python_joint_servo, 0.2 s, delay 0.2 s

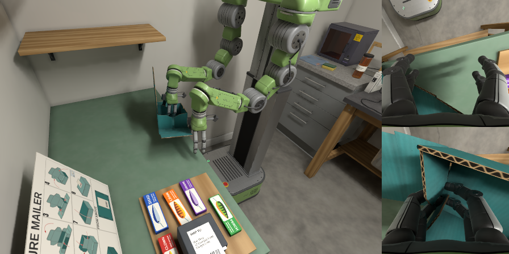R joints -13 -14 44 76 136 121 62, 490 -110 841, 16 0 -99, 1 100 0, 0, tips 18 -8 147, 18 5 144, -18 4 145, -18 -11 147. L joints 0 -10 44 82 66 -154 -40, 468 192 889, 1 -2 -100, 28 96 -2, 125, tips 18 72 146, 18 -69 147, -18 -66 148, -18 69 146. Torso joints 739. Base. Camera 831 803 1550, -37 -68 -64, -89 44 4
right.servo_j([-0.233, -0.240, 0.776, 1.327, 2.379, 2.107, 1.084])
right.gripper.move(0.000)
right.move_thumb(0.018, -0.008, 0.147)
right.move_index(0.018, 0.005, 0.144)
right.move_middle(-0.018, 0.004, 0.145)
right.move_ring(-0.018, -0.011, 0.147)
left.servo_j([-0.002, -0.180, 0.774, 1.425, 1.158, -2.684, -0.705])
left.gripper.move(0.125)
left.move_thumb(0.018, 0.072, 0.146)
left.move_index(0.018, -0.069, 0.147)
left.move_middle(-0.018, -0.066, 0.148)
left.move_ring(-0.018, 0.069, 0.146)
torso.move(0.739)
base.move(0.000, 0.000, 0.000)

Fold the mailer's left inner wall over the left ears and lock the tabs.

right.servo_j([-0.234, -0.245, 0.760, 1.325, 2.395, 2.087, 1.088])
right.move_thumb(0.018, 0.006, 0.140)
right.move_index(0.018, -0.010, 0.137)
right.move_middle(-0.018, -0.010, 0.137)
right.move_ring(-0.018, 0.011, 0.137)
left.servo_j([-0.060, -0.171, 0.834, 1.341, 1.123, -2.667, -0.494])
left.gripper.move(0.095)
left.move_thumb(0.018, 0.057, 0.147)
left.move_index(0.018, -0.053, 0.147)
left.move_middle(-0.018, -0.056, 0.147)
left.move_ring(-0.018, 0.055, 0.147)
